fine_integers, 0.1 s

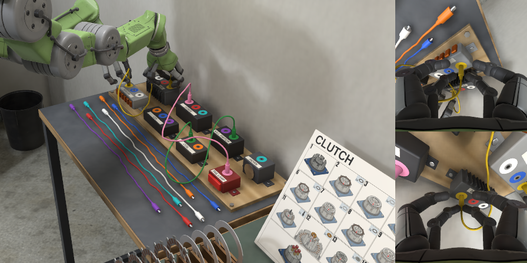R 630 200 89, 33 25 -91, -60 80 0, 36, tips 18 -26 131, 18 26 130, -18 9 143, -18 -8 143. L 528 332 70, 33 -24 -91, 60 80 0, 36, tips 18 26 131, 18 -26 130, -18 -16 147, -18 17 146. Base. Camera -161 -1246 904, 45 72 -52, 85 -53 1
62986,20005,8850,-8675,25895,1844,3636,1842,-2630,13067,1842,2605,13032,-1842,894,14298,-1842,-827,14306,52782,33161,7046,8706,25956,-1827,3622,1842,2612,13088,1842,-2610,13014,-1842,-1645,14670,-1842,1683,14631,0,0,0

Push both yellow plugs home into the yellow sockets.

63127,20039,8590,-8678,25934,1818,3631,1842,-2557,12994,1842,2602,13126,-1842,1694,14098,-1842,-1627,14106,52834,33178,6975,8707,25961,-1834,3670,1842,2624,13082,1842,-2631,13023,-1842,-1618,14618,-1842,1671,14635,-1,5,-3
